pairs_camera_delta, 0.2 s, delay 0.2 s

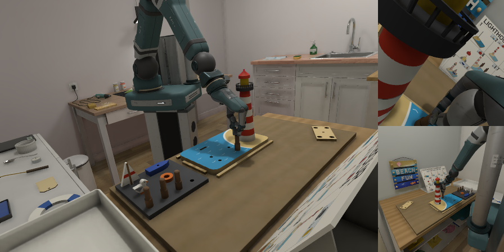R 149 17 719, 12 93 34, 58 21 -79, 0, tips 15 40 125, 17 52 126, 6 43 74. Base. Camera 1239, -12 -93 -34

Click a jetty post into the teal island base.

position x=+1 y=+15 z=+6 rotation rx=+0.2 ry=-0.1 rz=+0.0 thumb thumb_x=+1 thumb_y=+11 thumb_z=-4 index index_x=+2 index_y=-13 index_z=-4 middle middle_x=+0 middle_y=+0 middle_z=-5 | base forward=+0 left=+0 turn_left=+0.0
